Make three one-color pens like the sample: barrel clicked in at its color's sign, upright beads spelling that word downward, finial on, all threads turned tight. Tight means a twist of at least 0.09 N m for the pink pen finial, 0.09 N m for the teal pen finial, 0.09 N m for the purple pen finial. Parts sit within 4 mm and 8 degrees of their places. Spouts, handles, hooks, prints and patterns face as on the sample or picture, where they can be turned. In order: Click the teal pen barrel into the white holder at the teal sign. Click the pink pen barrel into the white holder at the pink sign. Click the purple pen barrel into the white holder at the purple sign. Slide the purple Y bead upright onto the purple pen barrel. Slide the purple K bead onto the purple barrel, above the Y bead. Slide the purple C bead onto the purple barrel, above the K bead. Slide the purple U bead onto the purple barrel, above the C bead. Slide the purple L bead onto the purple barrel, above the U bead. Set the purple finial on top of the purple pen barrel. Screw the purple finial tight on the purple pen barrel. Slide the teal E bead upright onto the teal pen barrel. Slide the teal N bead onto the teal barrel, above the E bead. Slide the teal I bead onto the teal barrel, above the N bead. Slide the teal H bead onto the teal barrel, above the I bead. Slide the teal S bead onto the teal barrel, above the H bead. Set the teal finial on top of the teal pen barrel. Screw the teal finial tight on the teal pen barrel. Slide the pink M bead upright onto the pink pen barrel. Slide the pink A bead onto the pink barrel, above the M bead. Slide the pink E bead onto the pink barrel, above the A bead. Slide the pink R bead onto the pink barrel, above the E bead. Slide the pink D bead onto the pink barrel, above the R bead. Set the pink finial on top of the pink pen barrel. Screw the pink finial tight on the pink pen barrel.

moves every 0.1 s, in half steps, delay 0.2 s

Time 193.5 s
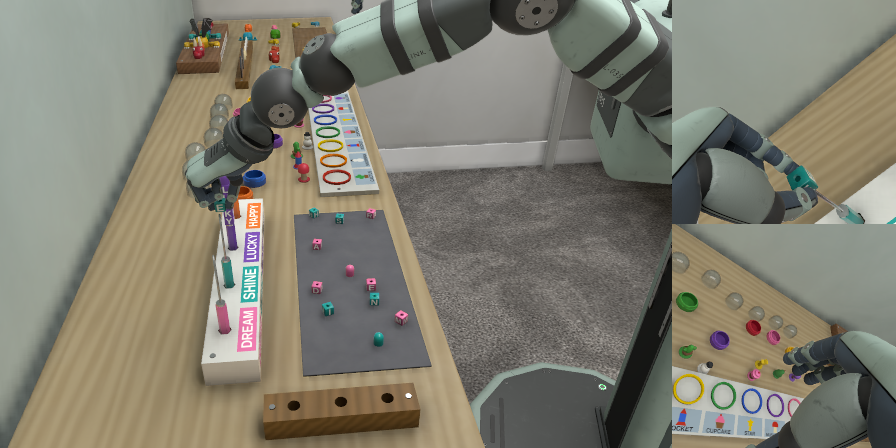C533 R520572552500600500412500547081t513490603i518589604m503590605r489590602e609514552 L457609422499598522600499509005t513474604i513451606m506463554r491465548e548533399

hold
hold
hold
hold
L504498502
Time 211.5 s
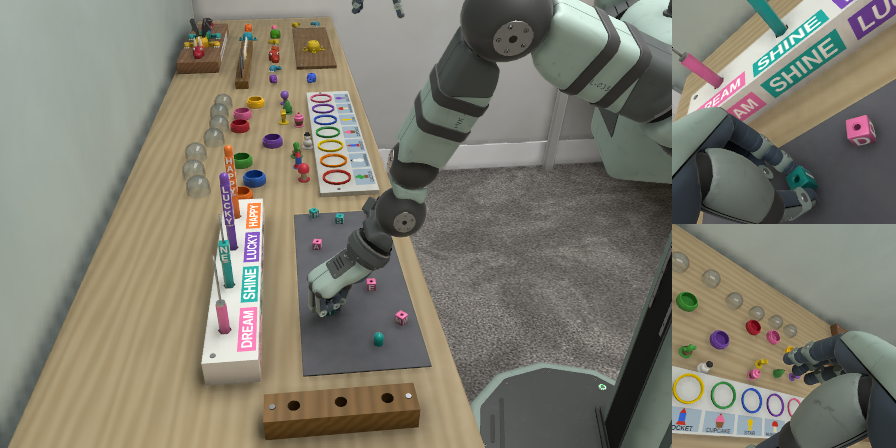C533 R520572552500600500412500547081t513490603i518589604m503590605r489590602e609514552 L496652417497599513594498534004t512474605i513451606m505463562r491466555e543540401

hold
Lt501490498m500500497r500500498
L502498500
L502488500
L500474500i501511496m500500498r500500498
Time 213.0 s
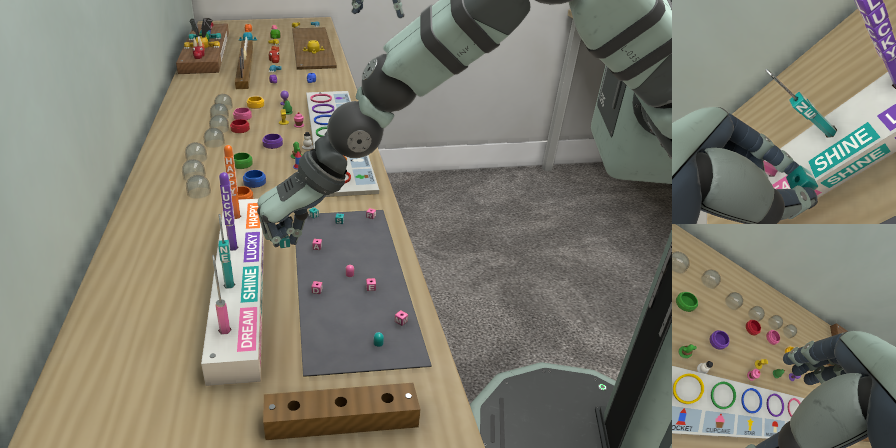C533 R520572552500600500412500547081t513490603i518589604m503590605r489590602e609514552 L478620419499599513597498523004t512474605i514451606m505462554r491465548e553525399

L427458511500512500500
L429482511500510500500
L446498507500508500500
L468502504
L488500501500502502500
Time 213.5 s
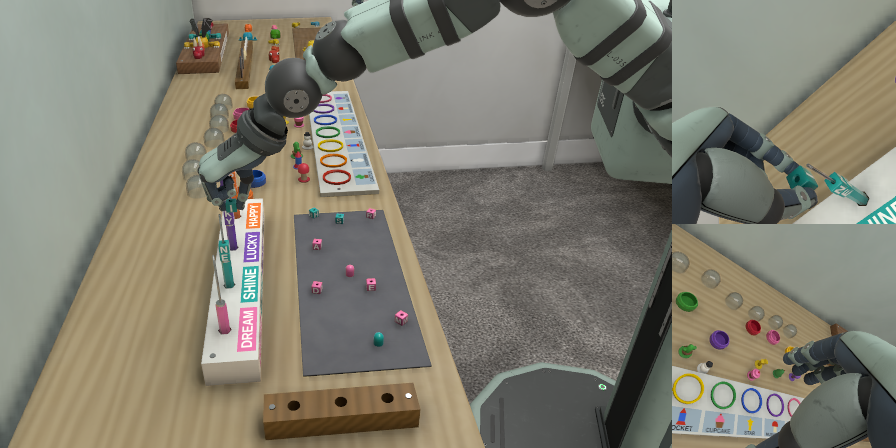C533 R520572552500600500412500547081t513490603i518589604m503590605r489590602e609514552 L460608422500599513599498513004t512474605i514451606m505462554r491465548e550529403

hold
hold
hold
L500502498500496500500
L498508498500494500500
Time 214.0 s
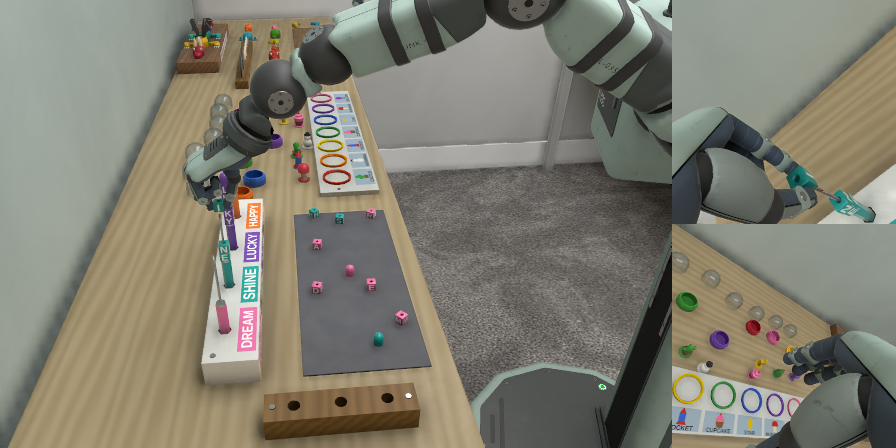C533 R520571552499600500412499547081t513490603i518589604m503590605r489590602e610514552 L457609422500599513599499511004t512474605i514451606m505462554r491465548e547532404

L500514500
L502520500t502490498r500499500
L504536500
L502550498
L502550498
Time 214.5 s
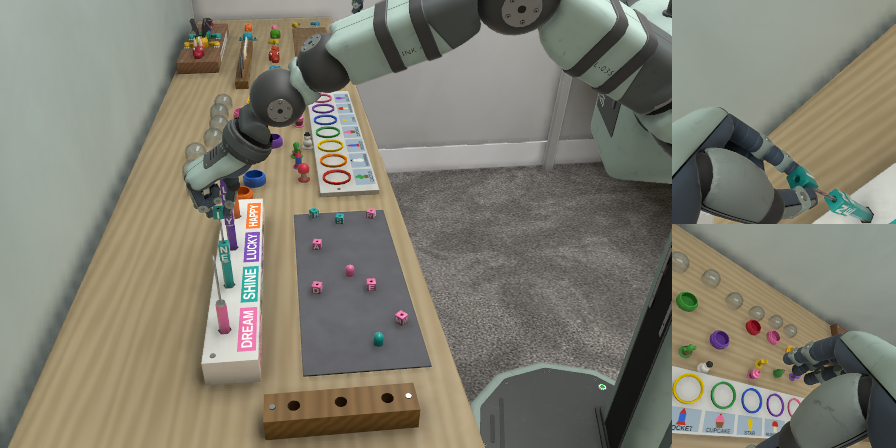C533 R520572552500600500412500547081t513490603i518589604m503590605r489590602e609514552 L456613423500599513599499514005t512474605i514452606m505462554r491465548e546534405

L502538500
L504522500
L504510500t502492498i501507498
L502504500t500497499i500502499
Lt500501500i500499500
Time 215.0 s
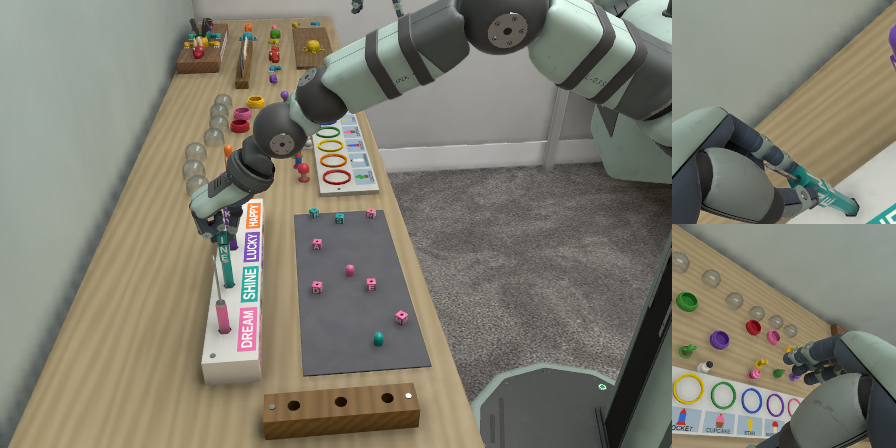C533 R520572552500600500412500547081t513490603i518589604m503590605r489590602e609514552 L457623423500599513599498514005t513474605i514452606m505462554r491464548e543539405

hold
Lt500501500i500499500
Lt500501500
Lt500503500i500497500
Lt500506499i499493499m500500502r500501502
Lt500507499i499491499m500499503r500501504
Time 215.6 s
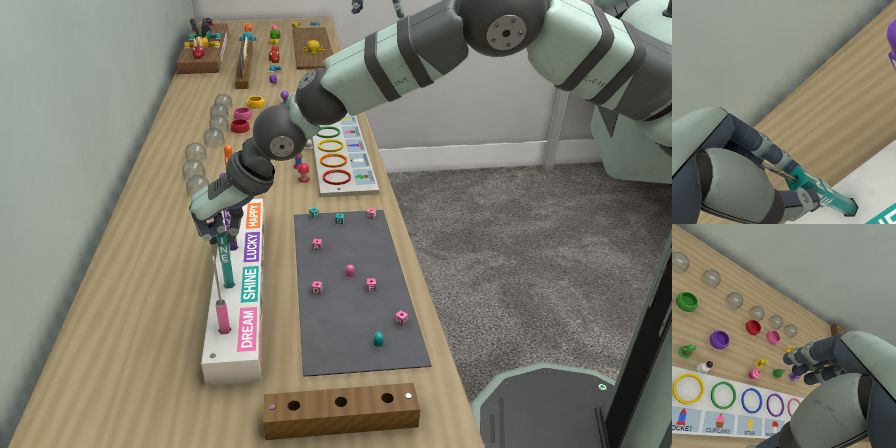C533 R520572552500600500412500547081t513490603i518589604m503590605r489590602e609514552 L456623423500599513599498514008t513476606i513450606m505462554r491464548e543540405

Lt500503499m500501505r500501505
Lt500500499m500500503r500501504
Lt500498500i500499500m500500502r500501503
Lm500500502
Lm500500502
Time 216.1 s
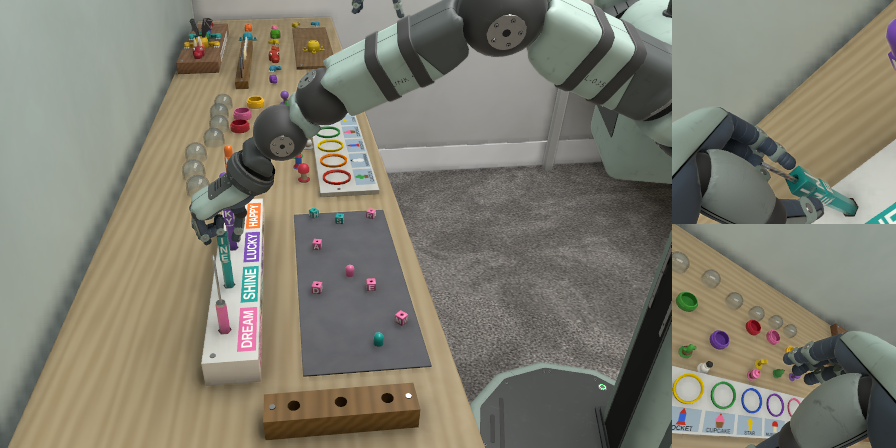C533 R520572552500600500412500547081t513490603i518589604m503590605r489590602e609514552 L457623423500599513599498514017t513482604i513441605m505463559r492466553e543540405

Lr500500501
Lm500500501
Lm500500501
L502496498
L504486498
L504470498m500501501
L504444500
L504426504
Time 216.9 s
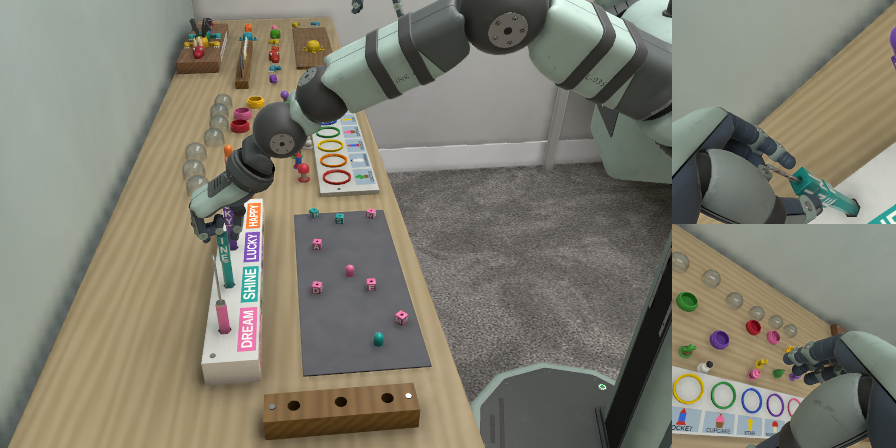C533 R520572552500600500412500547081t513490603i518589604m503590605r489590602e609514552 L457622422500599513599499514016t513480605i513441605m505463561r492466555e543539405

L517438531500508500500
L529464559500520500500
L538492584500528500500
L544510592500530500500
L548524594500532500500
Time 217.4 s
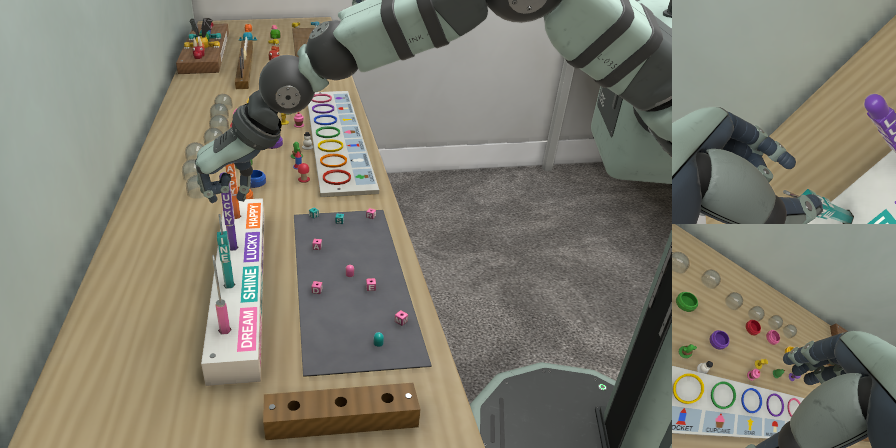C533 R520572552500600500412500547081t513490603i518589604m503590605r489590602e609514552 L460609431501599513600499505015t513480605i513441605m505464562r492466555e548531406

L550530590502534500500
L552540583502536500500
L553548575500536500500
L551556572500536500500
L547560570502538500500
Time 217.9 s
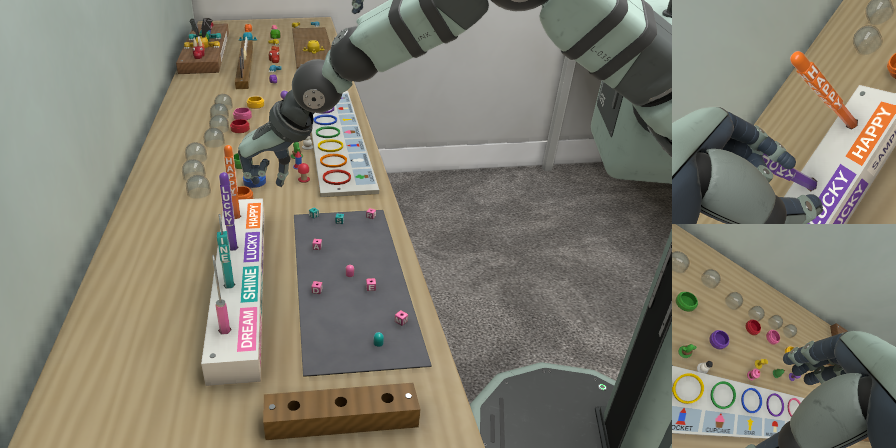C533 R520572552500600500412500547081t513490603i518589604m503590605r489590602e609514552 L473617454505599512597499474015t513480605i513441605m505464562r492466555e549530412

L541562568502538500500
L531558566500536500500
L523556563500536500500
L517556561502536500500
L513554557502534500500
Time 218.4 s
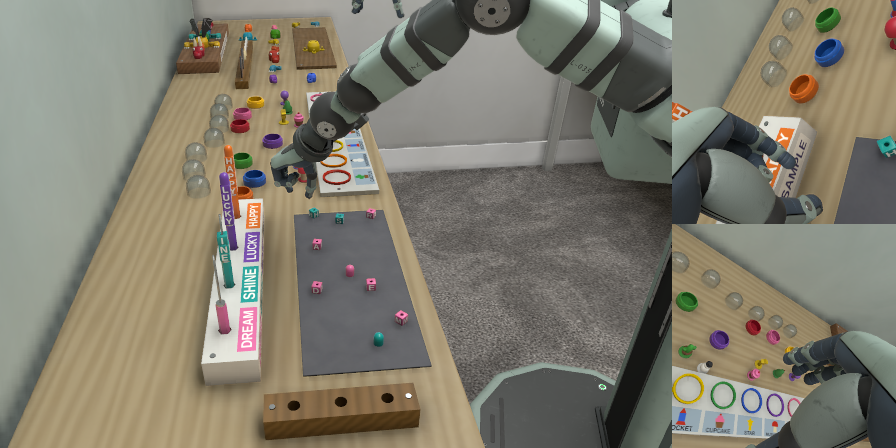C533 R520572552500600500412500547081t513490603i518589604m503590605r489590602e609514552 L484633472509599510583498444015t513480605i513441605m505464562r492466555e545538419

L510548553500530500500
L506534538500522500500
L505520522502514502500
L504508508
L502500500500502500500
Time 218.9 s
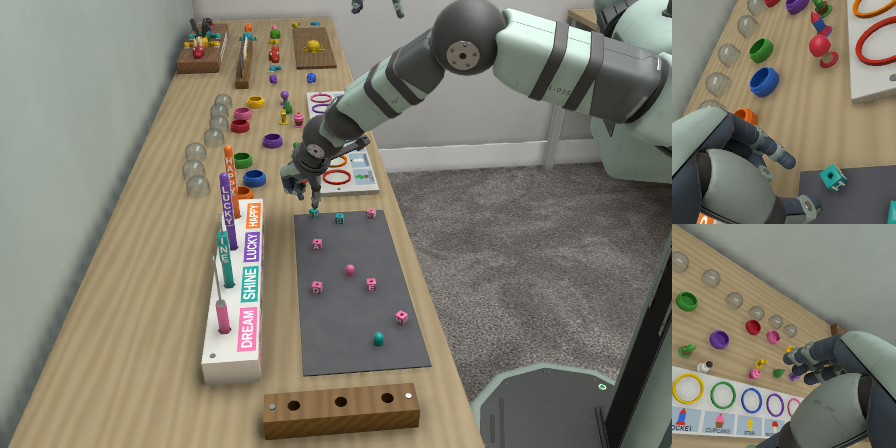C533 R520572552500600500412500547081t513490603i518589604m503590605r489590602e609514552 L486645485512599508565498424015t513480605i513441605m505464562r492466555e540552427

L502498498
hold
L502500498
L504504500
L508512502500502500500
L510522504
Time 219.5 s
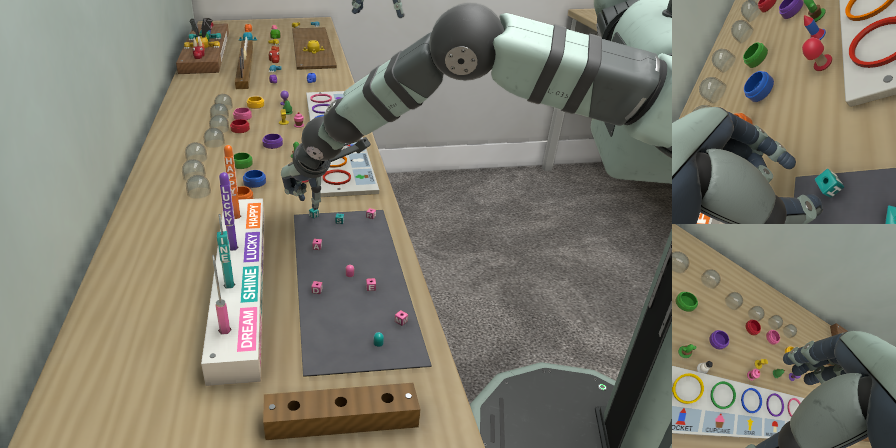C533 R520572552500600500412500547081t513490603i518589604m503590605r489590602e609514552 L486646486512599508564499423015t513480605i513441605m505464562r492466555e540554428

L510528504500502500500
L510526504
L506518502
L504510500
hold
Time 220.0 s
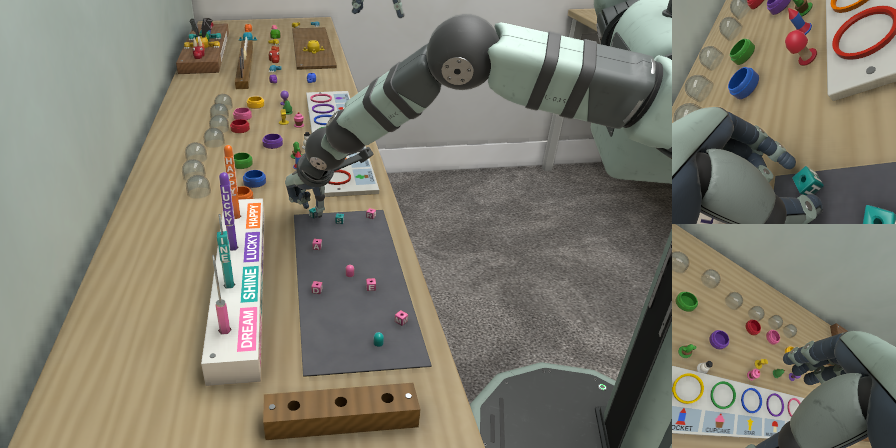C533 R520572552500600500412500547081t513490603i518589604m503590605r489590602e609514552 L488651488512599508563498422015t513480605i513441605m505464562r492466555e539558429

hold
Lt500498500i500501500
Lt500495500i500505500
Lt500495500
Lt500495500i500505500
Lt500496500i500505500
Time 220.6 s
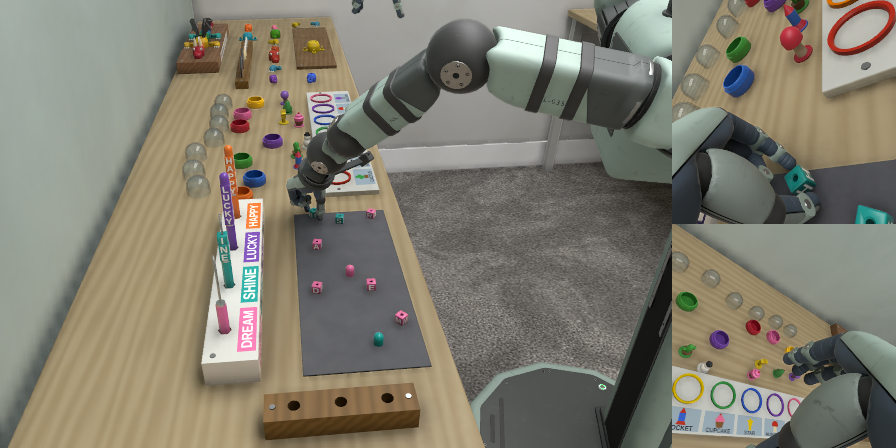C533 R520572552500600500412500547081t513490603i518589604m503590605r489590602e609514552 L488653488512599508563499422012t513478605i513443605m505464562r492466555e539559429

Lt499495500i500505500
Lt500495500i501505500
Lt500499500i500501500
Lt501495498i501505498m500500499r500500499
Lt501493497i501508497m500500497r500500497
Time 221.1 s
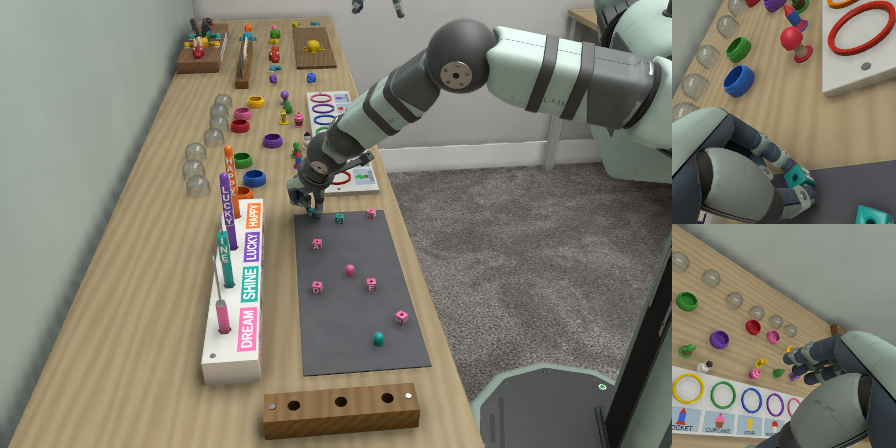C533 R520572552500600500412500547081t513490603i518589604m503590605r489590602e609514552 L488653488512599508563499422004t513473605i513448606m505464562r492466555e539559429

hold
Lt501492498i501508498m500500497
Lm500500497r500500498
Lr500500498
hold
L502496498m500500497r500500498
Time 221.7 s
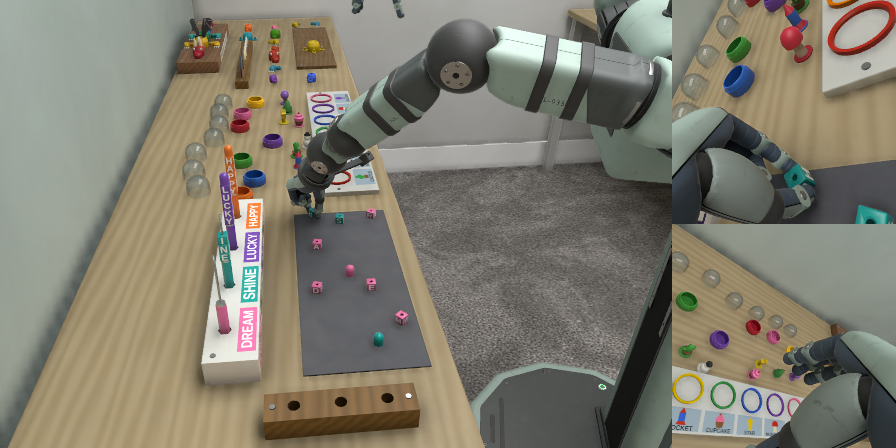C533 R520572552500600500412500547081t513490603i518589604m503590605r489590602e609514552 L488653488512599508563499422003t513472604i513449605m506463558r492466552e539559429

L502484498
L502470496
L497450484500494500500m500499499r500499499
L488436467500486500500e505454474
L478430447500474500500e508446462
L473432433500466500500
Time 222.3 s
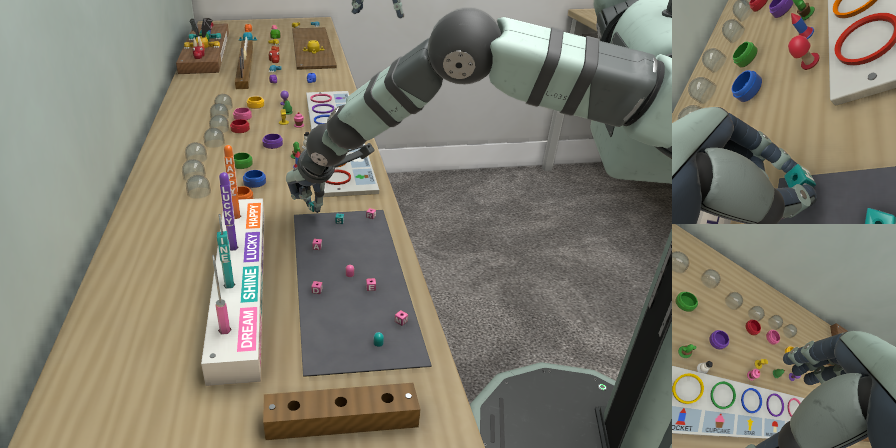C533 R520572552500600500412500547081t513490603i518589604m503590605r489590602e609514552 L488647487512599508564498423003t513472604i513449605m506463555r492466550e540554428

L467432424500462500500r500499499
L466432422500460500500
L468432422500460500500
L469432424500462500500
L467432424498462500500
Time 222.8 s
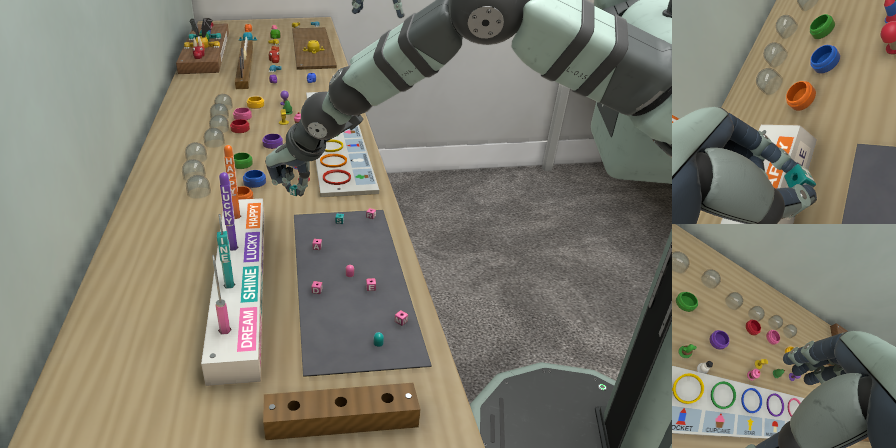C533 R520572552500600500412500547081t513490603i518589604m503590605r489590602e609514552 L480629470509599511584499445004t513472604i513449605m506462554r492465548e544539418

L468432422498460500500
L467440424500460500500
L467450424500462500500
L464466414500464500500
L458480406500466500500
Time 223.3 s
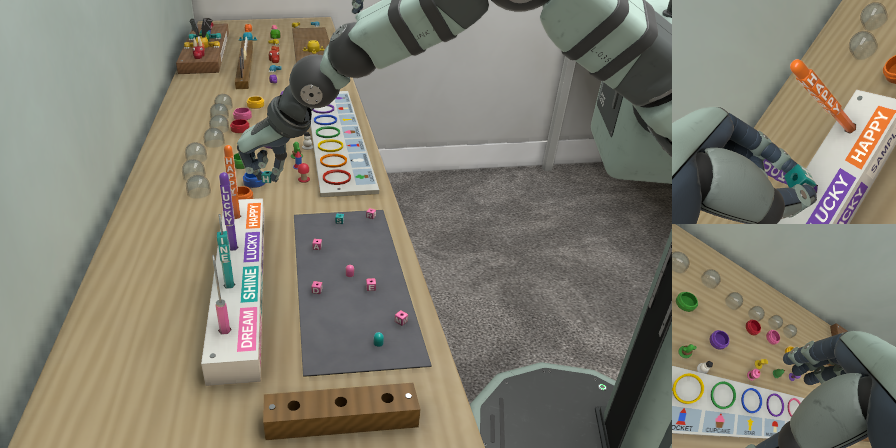C533 R520572552500600500412500547081t513490603i518589604m503590605r489590602e609514552 L471612451505599513598498478004t513472604i513449605m506462554r492464548e549529411

L458496404500468500500
L462504412498472502500
L473506433498480502500
L484502459500488500500
L495498482500494500500
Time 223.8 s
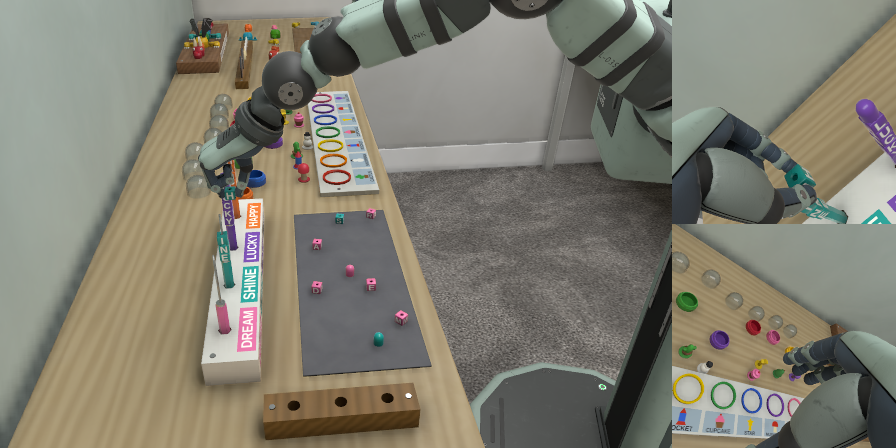C533 R520572552500600500412500547081t513490603i518589604m503590605r489590602e609514552 L460608428500599513600498508004t513472604i513449605m506462554r492464548e548531405

L500498494
hold
hold
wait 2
L504500500
hold
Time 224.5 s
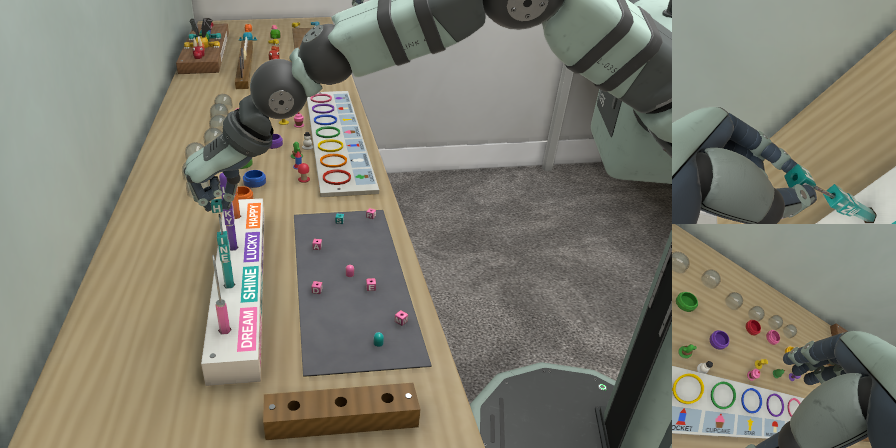C533 R520572552500600500412500547081t513490603i518589604m503590605r489590602e609514552 L457609422500599513599499514004t513472604i513449605m506462554r492464548e547532404

L504498500
hold
L502498500
hold
L502500500500498500500
L502502502500494500500
L502508502500494500500
L504512500
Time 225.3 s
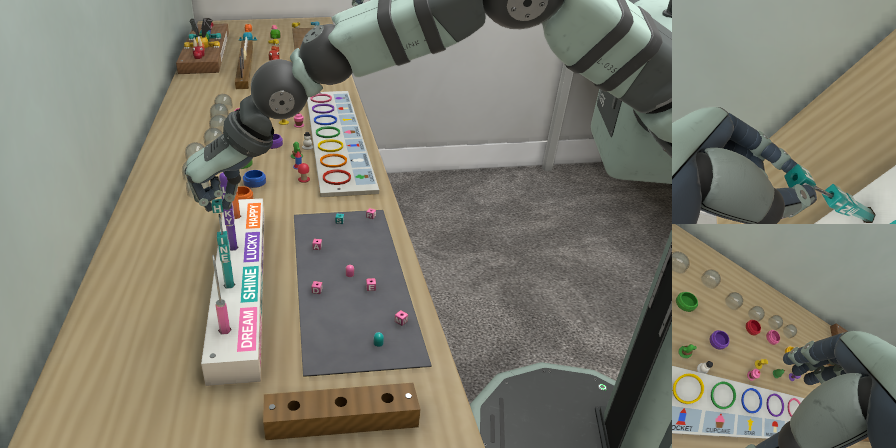C533 R520572552500600500412500547081t513490603i518589604m503590605r489590602e609514552 L457609422500599513599499514004t513472604i513449605m506462554r492464548e547532405

L504520500
L502532500
L502536498
L502530498
L504520500
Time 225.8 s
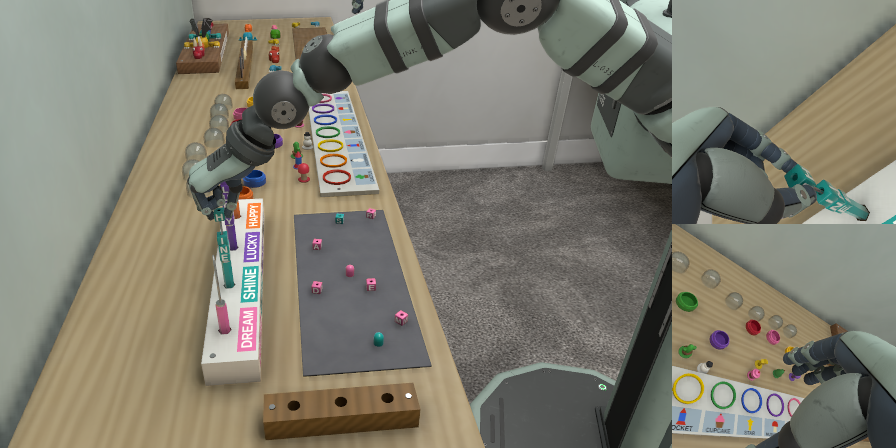C533 R520572552500600500412500547081t513490603i518589604m503590605r489590602e609514552 L457614423499599513599498517004t513472604i513449605m506462554r492464548e546535405

L504512500
L502506500t501496499i501504499
Lt501500500i500501500
Lt500501500i500499500
hold
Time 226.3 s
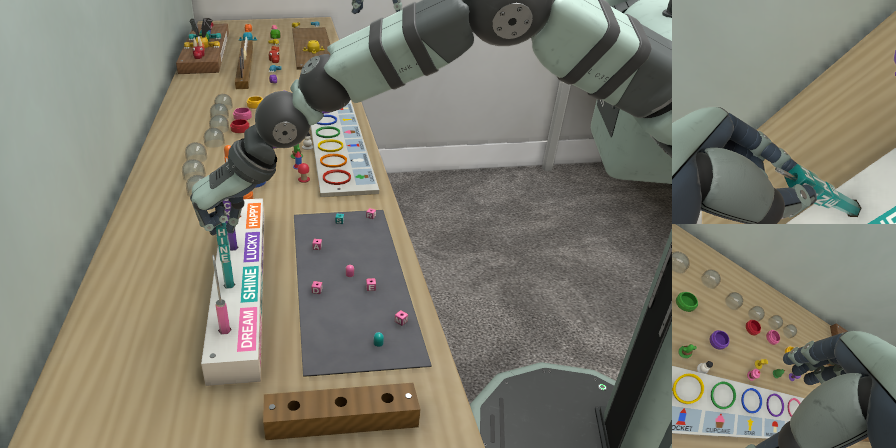C533 R520572552500600500412500547081t513490603i518589604m503590605r489590602e609514552 L457619423499599513599499517004t513472605i513449605m506462554r492464548e544537405

Lt500501500i500499500
Lt500501500i500498500
Lt500505500i500494500
Lt500506500i500493500m500500502r500501503
Lm500502504r500502505
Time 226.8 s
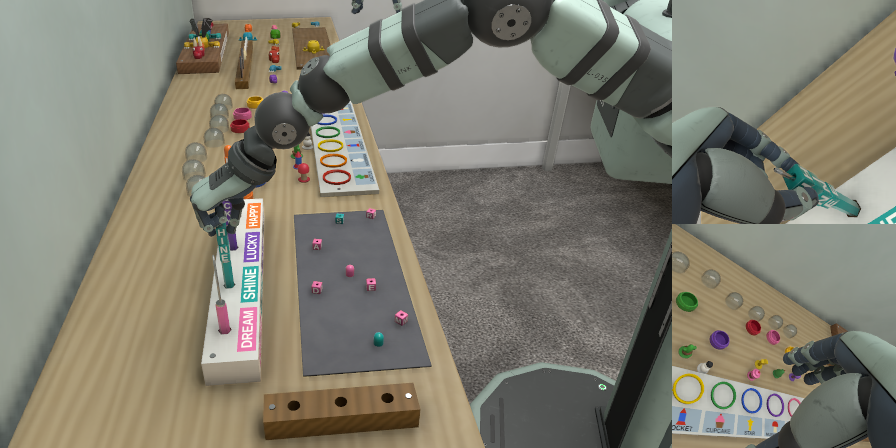C533 R520572552500600500412500547081t513490603i518589604m503590605r489590602e609514552 L457620423499599513599498517007t513475605i513447606m506462554r492464548e544537405

Lm500501506r500502505
Lm500500506r500501504
Lr500500503
Li500501500
hold
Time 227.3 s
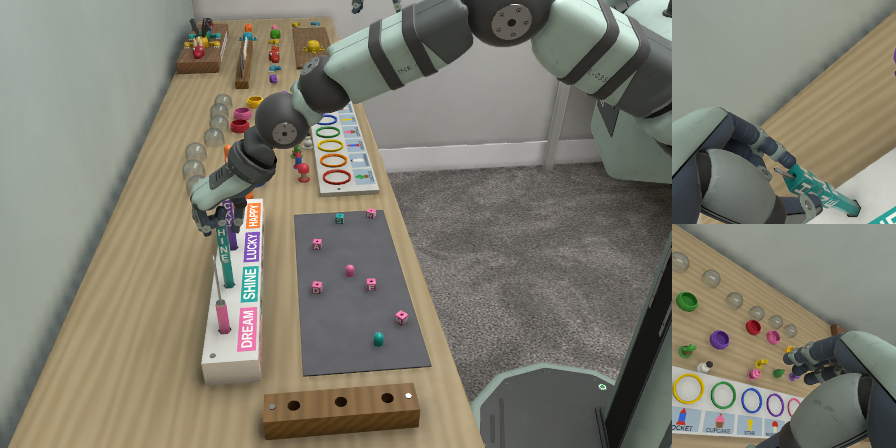C533 R520572552500600500412500547081t513490603i518589604m503590605r489590602e609514552 L457620423499599513599498517016t513480605i513440606m506463561r492467554e544537405

hold
L502486498
L504470500
L508446504
L513436515
L534460542500506500500
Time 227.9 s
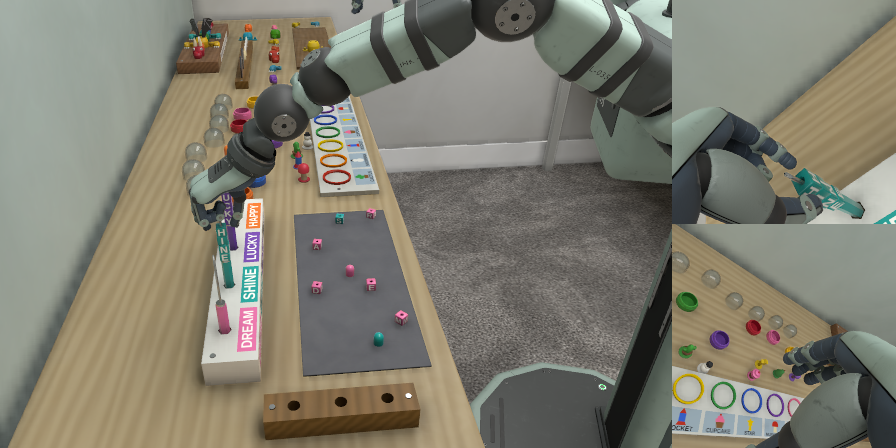C533 R520572552500600500412500547081t513490603i518589604m503590605r489590602e609514552 L457616423499599513599498517016t513480605i513441606m506463562r492466555e545536405

L555498569500514500500
L562524581500518500500
L562534581500516500500
L560544577500514500500
L559552573500514500500
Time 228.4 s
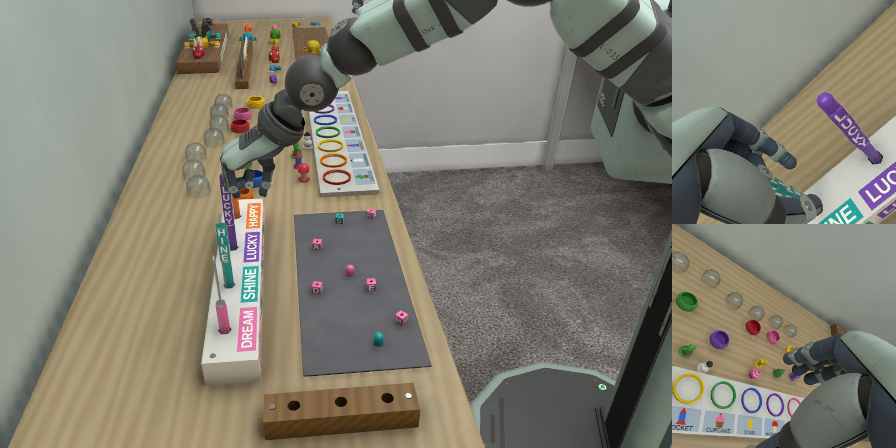C533 R520572552500600500412500547081t513490603i518589604m503590605r489590602e609514552 L468612437500599513600499508016t513480605i513441606m506463562r492466555e550528409

L557556573502514500500
L557558571500514500500
L557558571500514500500
L557558571500514500500
L555558569502512500500i499500500
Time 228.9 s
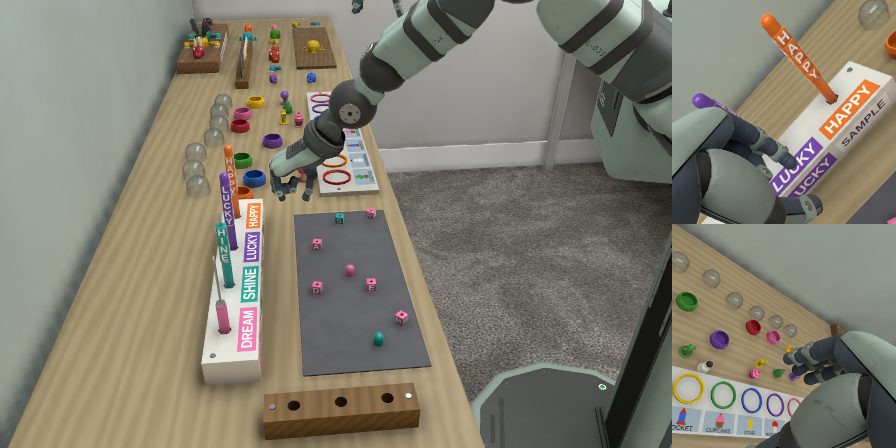C533 R520572552500600500412500547081t513490603i518589604m503590605r489590602e609514552 L483626456502599512600499495016t513480605i513441606m506463562r492466555e550529417

L555558569500512500500
L553554565500512500500
L545546558500512500500
L534534542502508500500
L521520525502504500500
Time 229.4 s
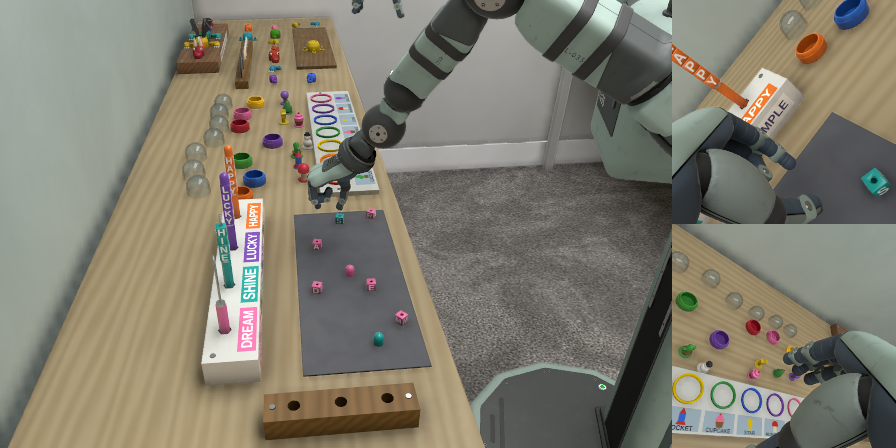C533 R520572552500600500412500547081t513490603i518589604m503590605r489590602e609514552 L497641474503599512599499484016t513480605i512441606m506463562r492466555e548536430

L512508509
hold
hold
L500498498
L500500500
L500506502500502500500
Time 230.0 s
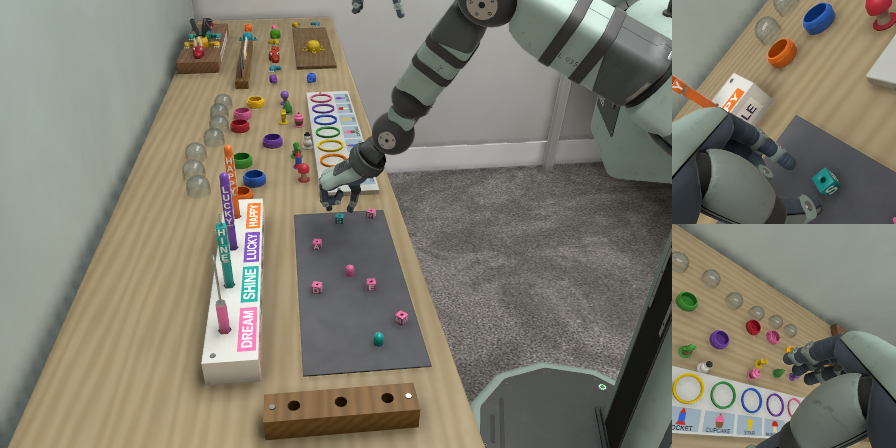C533 R520572552500600500412500547081t513490603i518589604m503590605r489590602e609514552 L501645479504599513598499481016t513480605i512441606m506463562r492466555e548540435

L502512504
L502522506
L502530510498500500500
L502528508
L502518504
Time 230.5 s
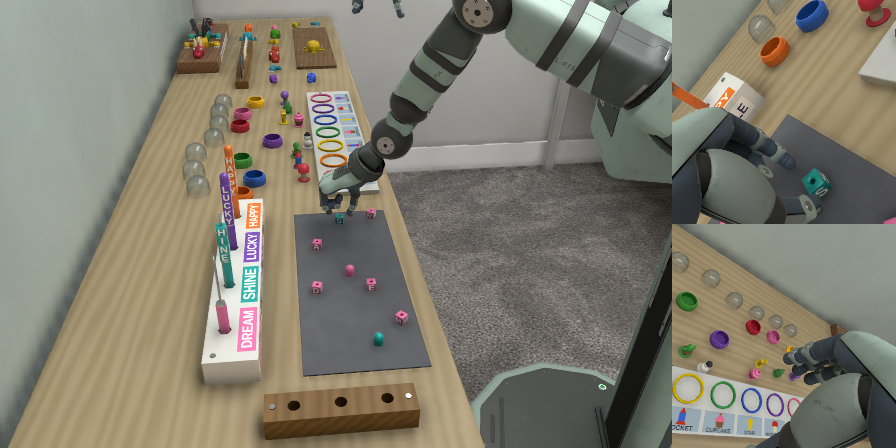C533 R520572552500600500412500547081t513490603i518589604m503590605r489590602e609514552 L501649480504599513598499480016t513480605i512441606m506463562r492466555e547542436

L502508500
hold
hold
Lt499498500i500504500
Lt500494500i501507500
hold
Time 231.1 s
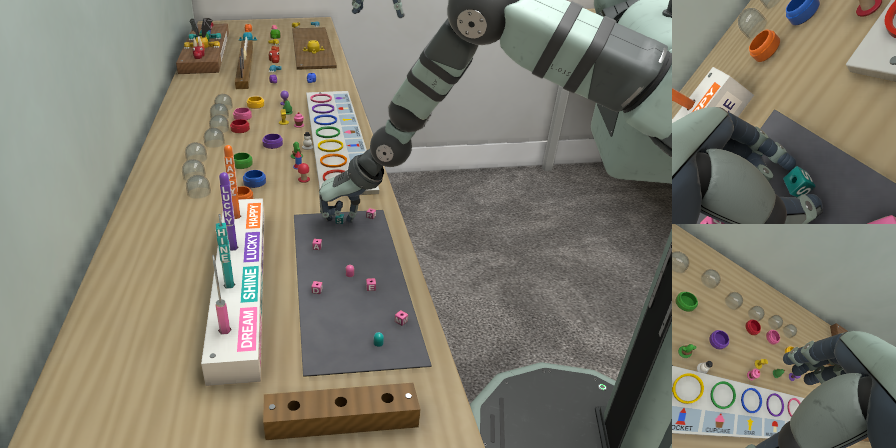C533 R520572552500600500412500547081t513490603i518589604m503590605r489590602e609514552 L501653482504599512598498480016t513480605i512441606m506463562r492466555e547546438

Lt500495500i501507500
Lt500495500i501507500
Lt500495500i501507500
Lt500497499i500504499
Lt501493498i501508497m500500499r500500499
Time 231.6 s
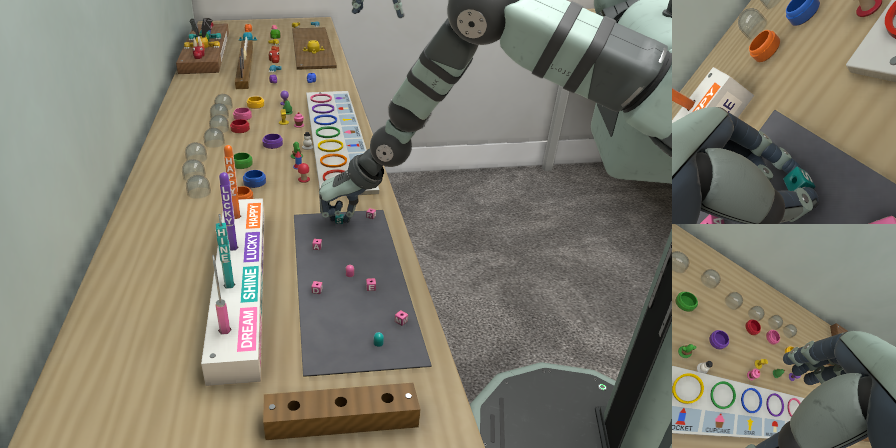C533 R520572552500600500412500547081t513490603i518589604m503590605r489590602e609514552 L501653482504599512598498480006t513475605i513449606m506463562r492466555e547546438

Lt501492497i501508496m500500497r500500497
Lt501489497i502510497
Lt500490497i501509497m500500497
Lm500500497r500500498
hold
